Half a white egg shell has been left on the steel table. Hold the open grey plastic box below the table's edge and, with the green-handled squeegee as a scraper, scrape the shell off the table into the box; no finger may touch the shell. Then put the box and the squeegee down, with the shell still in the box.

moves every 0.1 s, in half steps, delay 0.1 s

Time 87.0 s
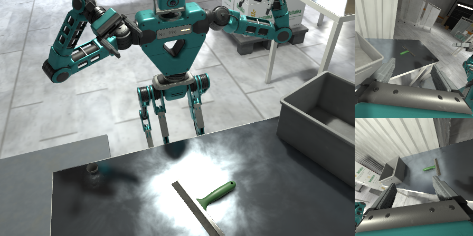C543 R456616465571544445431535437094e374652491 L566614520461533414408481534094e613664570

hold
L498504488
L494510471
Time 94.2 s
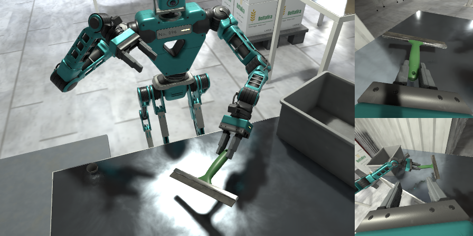C543 R472632456573548452445501417065e382660484 L528687408455556431432529567028e578674513

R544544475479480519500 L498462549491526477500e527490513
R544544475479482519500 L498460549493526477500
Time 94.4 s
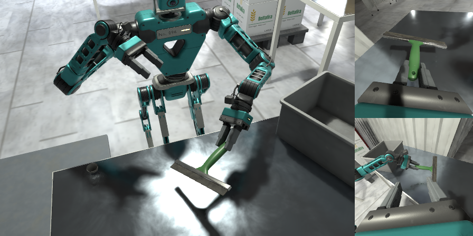C543 R477637453573550454452490413065e385662483 L527683413453558433442537573028e581672515

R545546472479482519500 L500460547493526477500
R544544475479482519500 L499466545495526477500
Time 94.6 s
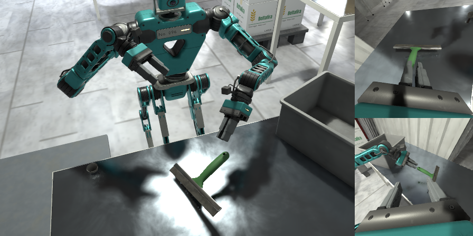C543 R482642450573551455459480411065e389665481 L527679419452561436453544577004e584670516

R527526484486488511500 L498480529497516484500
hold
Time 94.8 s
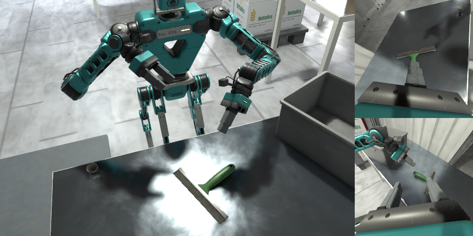C543 R486646448573552455465472411065e391666480 L527676422452563439461548579000e586668516

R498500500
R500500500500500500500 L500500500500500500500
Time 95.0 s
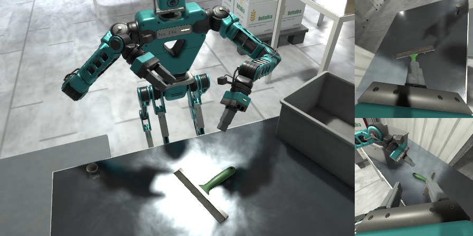C543 R486646448573552455465472411065e391666480 L527676423452563439462548579000e586668516

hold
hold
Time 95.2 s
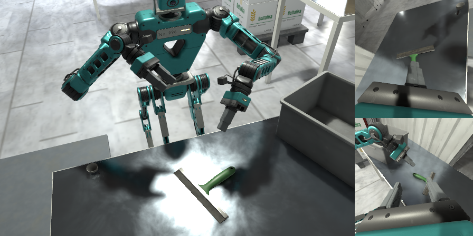C543 R486646448573552455465472411065e391666480 L527676423452563439462548579000e586668516

L504508497501496506540
L507518492504492509540
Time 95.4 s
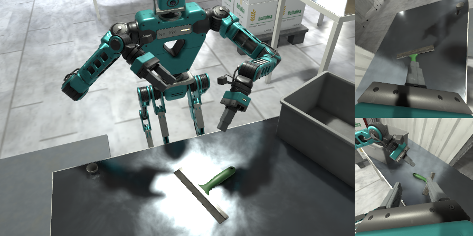C543 R486646448573552455465472411065e391666480 L527677422452562438460547579000e586669517

L508528490507488515540
L510534488508486521540
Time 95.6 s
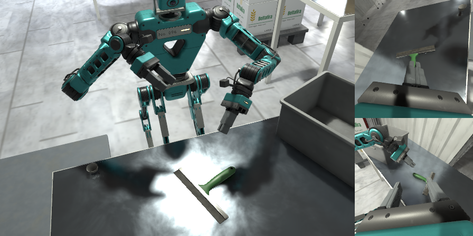C543 R486646448573552455465472411065e391666480 L528680421452562438454543578013e586671517

L511540485509484523540
L513542485509482525540
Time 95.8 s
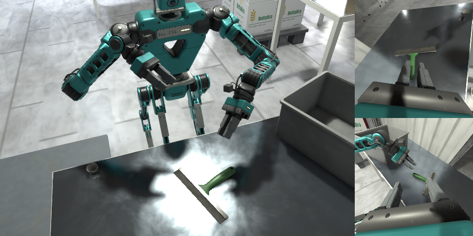C543 R486646448573552455465472411065e391666480 L530684420450559437446536576031e585674519

L513542485509482525540
L513544483509480525539
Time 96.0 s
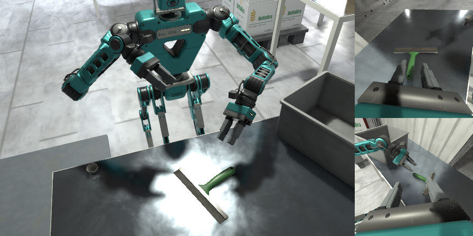C543 R486646448573552455465472411065e391666480 L531689418449557435438527573049e585677520

L513544483509480525500
L513542485509482525500
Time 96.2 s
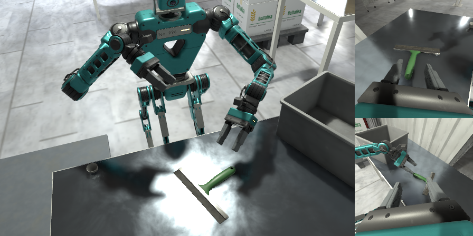C543 R486646448573552455465472411065e391666480 L532694416449554434430518569067e583680521

L514538487509484523500
L512536487508486521500
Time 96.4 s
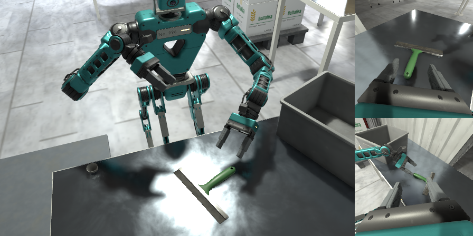C543 R486646448573552455465472411065e391666480 L534698415448552432424509565079e582683522

L508526488507488515500
L505518493504492509500
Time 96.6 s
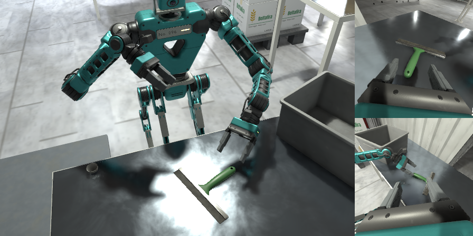C543 R486646448573552455465472411065e391666480 L535702413448551431421502561079e581684522

L504508497501496504500
hold
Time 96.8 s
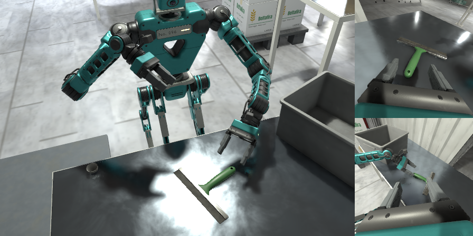C543 R486646448573552455465472411065e391666480 L535703413448550431420500560079e581685522

hold
L495520495
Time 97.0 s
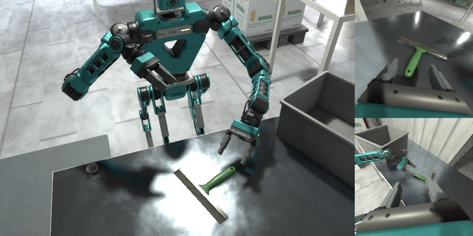C543 R486646448573552455465472411065e391666480 L535703413448550431420500560079e581685522

L491540486
L485548479
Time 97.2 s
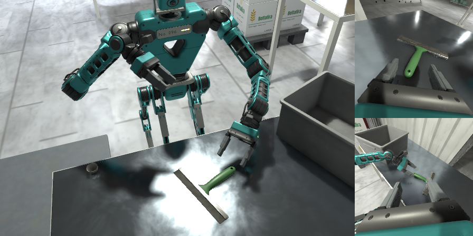C543 R486646448573552455465472411065e391666480 L534707411448550431420500560079e578686521

L483546475500500500490
L483536477
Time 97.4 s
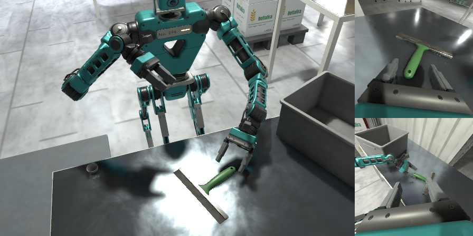C543 R486646448573552455465472411065e391666480 L532712409448550431420500560078e574687519

L486522481500500500460
L492508489500500500460
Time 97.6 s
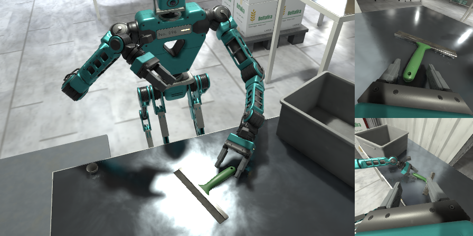C543 R486646448573552455465472411065e391666480 L531715406448550431420500560060e571687517

L497502496500500500460
L500500498500500500460
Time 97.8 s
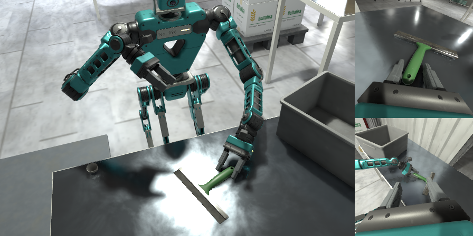C543 R486646448573552455465472411065e391666480 L530715406448550431420500560042e571687517

L500500498500500500460
L502500500500500500490
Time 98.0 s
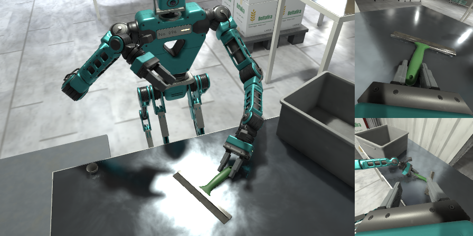C543 R486646448573552455465472411065e391666480 L530715406448550431420500560029e570686516

L500502502500500500490
L500502500500500500490
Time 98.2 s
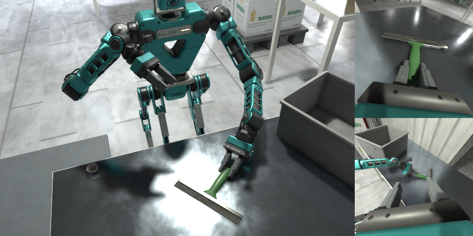C543 R486646448573552455465472411065e391666480 L530715406448550431420500560028e571687516

L500502500500500500490
hold
hold
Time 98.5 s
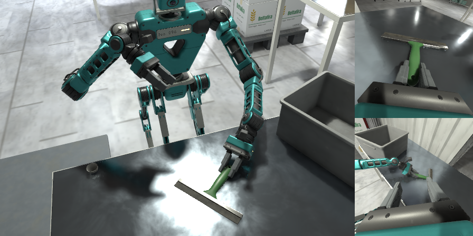C543 R486646448573552455465472411065e391666480 L530715406448550431420500560028e571686516

L500492500
L500480500
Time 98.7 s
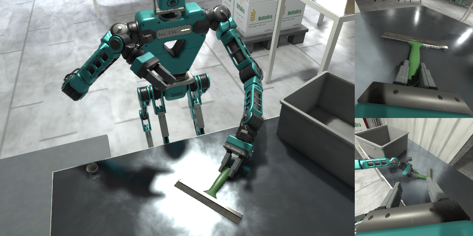C543 R486646448573552455465472411065e391666480 L530715406448550431420500560028e571686516

L500464500
L500456500
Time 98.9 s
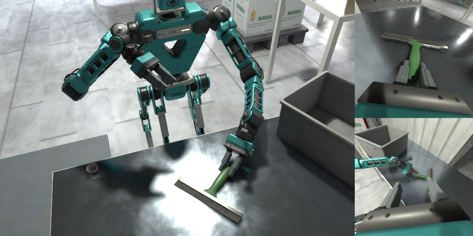C543 R486646448573552455465472410065e391666480 L531711406448550431420500560028e572685516

L500456500
L500462500
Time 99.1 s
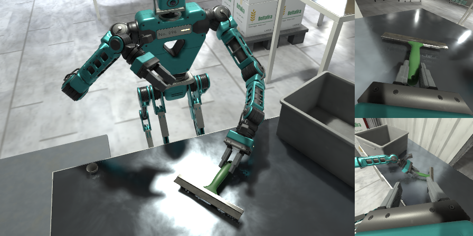C543 R486646448573552455465472411065e391666480 L530707406448550431420500560028e573684516

L500468500
L498476500
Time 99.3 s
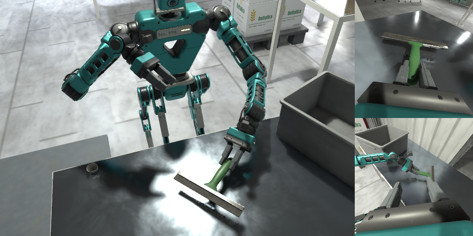C543 R486646448573552455465472411065e391666480 L531703406448550431420500560028e574682516

L500488500
hold
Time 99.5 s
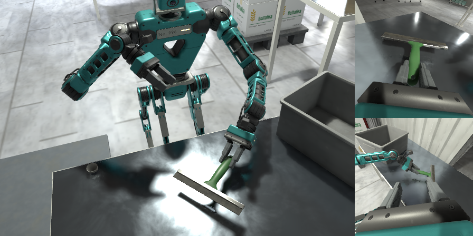C543 R486646448573552455465472411065e391666480 L530702406448550431420500560028e575682515

hold
hold
L497490507497504496500
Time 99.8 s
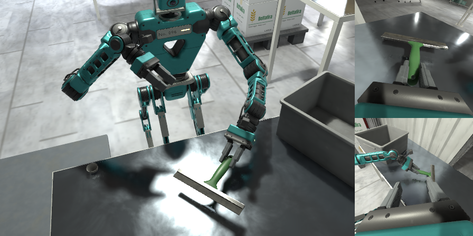C543 R486646448573552455465472411065e391666480 L531702406448550431420500560028e575682515

L497480515494510491500
L497472523492516483500
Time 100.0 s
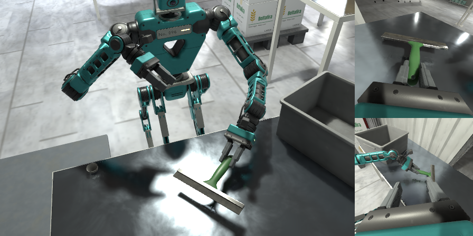C543 R486646448573552455465472410065e391666480 L530700407447550432422503562028e576681516

R502502500 L494466530491518477500
R505506497498498502500 L493458534491520475500
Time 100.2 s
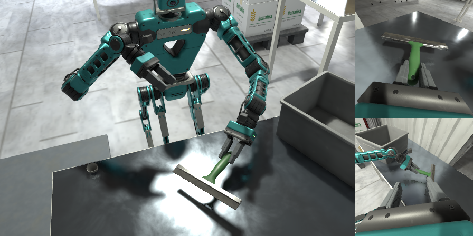C543 R486646448573552455465472411065e391666480 L530697410447553434427510567028e579679517

R511510494495494505500 L493458536489522476500
R516516490491492508500 L493458536489524476500
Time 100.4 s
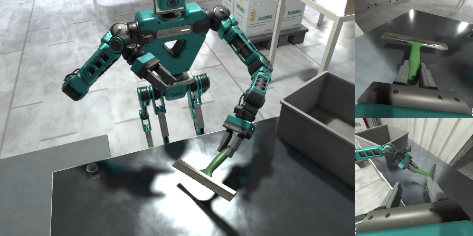C543 R487647447573553456467471410065e392666479 L529692414447555436434520572028e582677517

R522524487489490508500 L493458536491524475500
R527528484488488511500 L495456536489524476500
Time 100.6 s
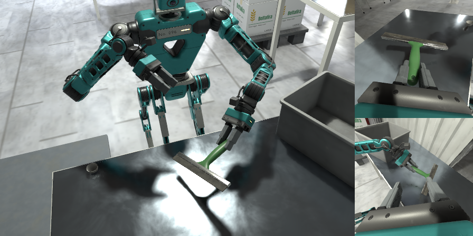C543 R489649446573553456471466410065e393667478 L528688418447558438443529577028e584674518

R531532481486486513500 L495458536489522476500
R532532479484486513500 L495458536491522475500
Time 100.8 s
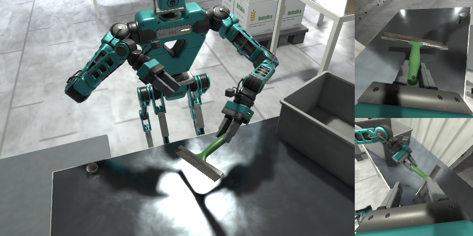C543 R492652444572554458477461411065e396668477 L528683422447561441453537580028e587671518

R533534481484486513500 L495456534491522475500
R531532481484486513500 L493456534489524476500
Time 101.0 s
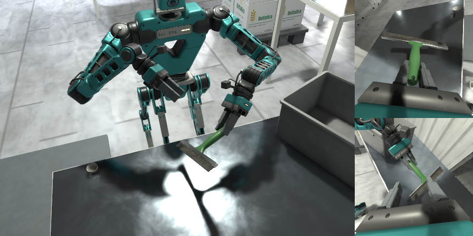C543 R496656441572556458484454412065e399669476 L527678426449564443465544582028e588668518

R529532482484488513500 L495458536489524476500
R527528484488488513500 L495460534491520477500
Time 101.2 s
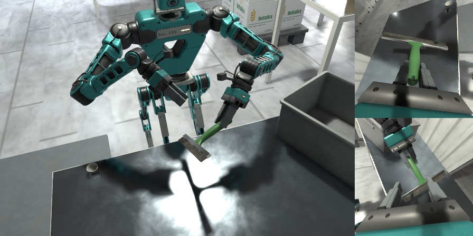C543 R499660439571557459492449415065e401670475 L527673430450567445477551583028e590664518

R522522487490490510500 L496464529492518479500e506480499
R516516490491494506500 L497472523492516483500
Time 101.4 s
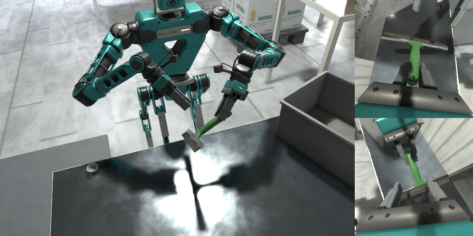C543 R502663438570559459498445417065e404670474 L526669434452569447488555583028e590661518

R511512494495496505500 L497480515494510489500
R505506497 L499490506
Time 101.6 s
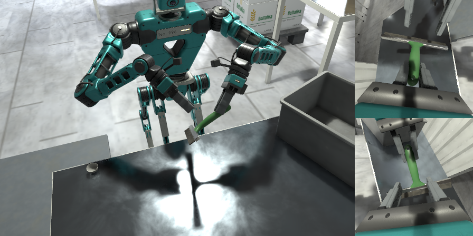C543 R504664437570559459501442418065e405670474 L526666436453571447496558581028e591660518

L500498502500502500500
R500500500
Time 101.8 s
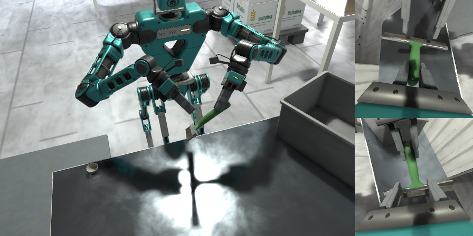C543 R504665436569560459502442419065e405670474 L526666436453571447498559581028e591660518

hold
R502502500
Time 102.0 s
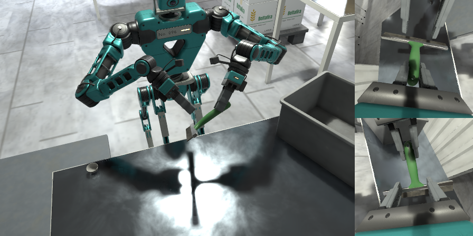C543 R504665436569560459502442419065e405670474 L526666436453571448498558581028e591660518

R515510493
R530522486
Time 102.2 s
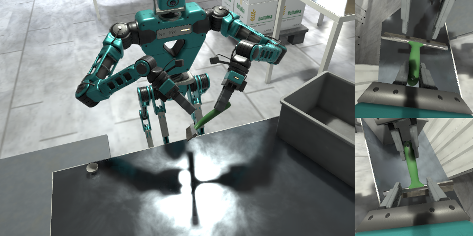C543 R506666436569560459502442418065e406670474 L526666436453571448498558581028e591660518

R539528480
R541530481500500500490
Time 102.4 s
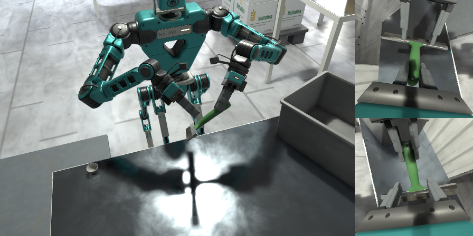C543 R510669433569560459502442418065e410672473 L526666436453571448498558581028e591660518

R536524484
R524518489498500500460
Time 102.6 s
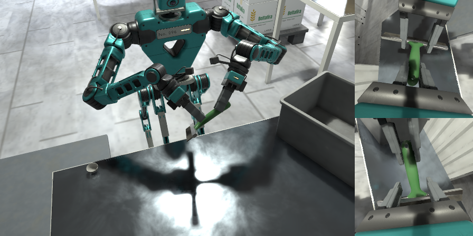C543 R514672432569560459502442418056e413673472 L526666436453571448498558581028e591660518

R511510494498500500460
R504504497500500500460
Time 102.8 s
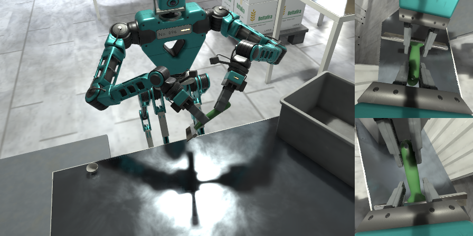C543 R516673431569559459502442419038e414673472 L526666436453571448498558581028e591660518

R502502500500500500462
hold
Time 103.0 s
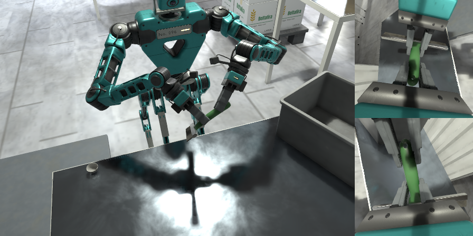C543 R516673430569559459502442419029e415673472 L526666436453571448498558581028e591660518

R500500502
hold
R500500502500500500500 L500498498500498500520
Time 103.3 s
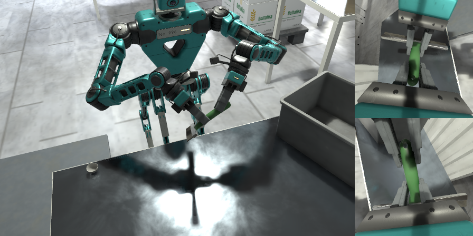C543 R516673431569559459502442419028e415673472 L526666437453571448498558581028e591660518

hold
hold
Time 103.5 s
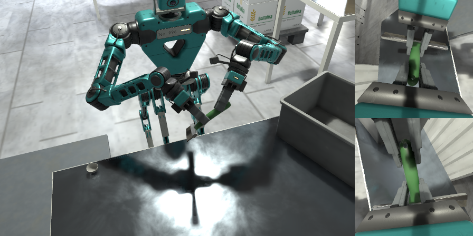C543 R516673431569559459502442419028e415674472 L526665436454572448498558581035e591659517

hold
hold
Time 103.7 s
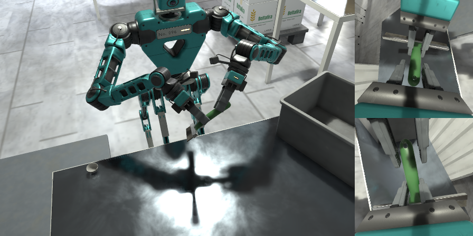C543 R516674431569560459502442419028e415674472 L526665436454571448498558581048e591660517

hold
L500498502500500500526
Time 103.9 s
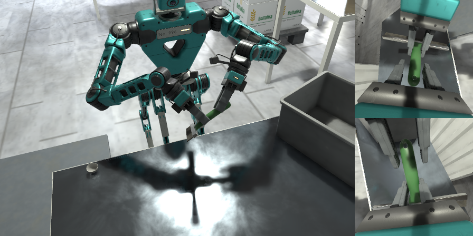C543 R516673431569560459502442419028e415673472 L526666436454571448498558581048e591660517

L508490509
L516478517
